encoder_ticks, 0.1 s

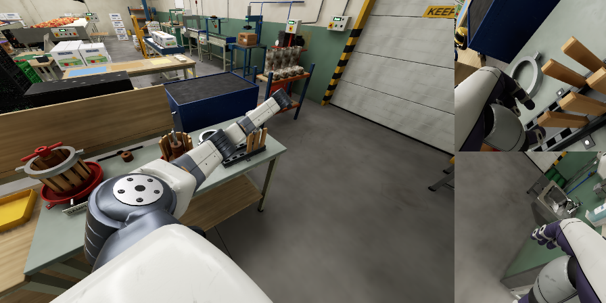R joints 112 67 -60 90 -96 106 -159, 491 -426 548, 0 0 -100, 100 0 0, 96, tips 15 -12 123, 21 106 124, 4 106 125, -13 107 122, -28 104 102. L joints 61 30 -29 54 1 -109 66, 637 495 179, -24 4 -97, -17 -99 0, 15, tips 15 -26 124, 15 -68 125, 7 -44 74, -10 -40 66, -22 -39 59. Torso joints 731. Head 50 43. Camera 104 64 649, 48 56 -68, 76 -65 0
3324,2813,1364,3076,958,3256,237,96,15,-12,123,21,106,124,4,106,125,-13,107,122,-28,104,102,2739,2393,1716,2660,2059,810,2796,15,15,-26,124,15,-68,125,7,-44,74,-10,-40,66,-22,-39,59,731,2612,2532

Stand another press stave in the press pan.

3325,2812,1364,3075,957,3256,237,96,15,-12,123,21,106,124,4,106,125,-13,107,122,-28,104,102,2730,2391,1717,2653,2059,824,2801,11,15,-30,124,15,-65,125,6,-43,74,-10,-40,66,-21,-39,59,731,2611,2532
